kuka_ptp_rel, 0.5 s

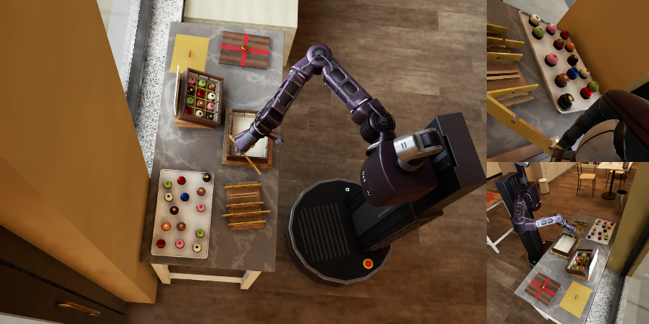R joints 93 70 -104 116 62 -46 36, 493 -234 911, 5 -2 -100, 93 37 4, 0, tips 13 33 105, 14 45 106, 5 37 58, -8 34 51, -18 34 47. Torso joints 625. Base. Camera 760 400 2683, -14 -32 -94, -98 20 8

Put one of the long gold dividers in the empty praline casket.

PTP_REL {A1 -2.28, A2 4.77, A3 2.14, A4 4.04, A5 -11.82, A6 -9.96, A7 21.03}
